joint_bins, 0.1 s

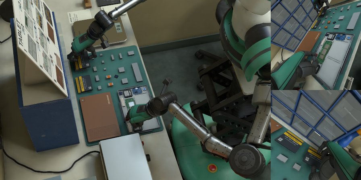R joints 57 38 -56 81 39 -58 33, 635 -202 31, -1 0 -100, 100 9 -1, 28, tips 17 18 107, 16 77 108, 6 44 65, -10 42 58, -21 41 53. L joints 52 57 -68 120 42 -62 39, 439 135 29, -12 6 -99, -90 42 13, 0, tips 32 -78 94, 29 -109 122, 5 -41 64, -10 -38 59, -22 -37 55. Torso joints 228. Base. Camera 604 914 1370, -10 -57 -82, -99 15 1

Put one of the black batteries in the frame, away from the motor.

125 129 127 139 122 122 137 35 128 128 128 128 128 128 128 129 127 128 129 127 128 129 127 129 129 129 130 130 126 128 0 128 128 128 128 128 128 128 128 128 128 128 128 128 128 128 128 128 128 128
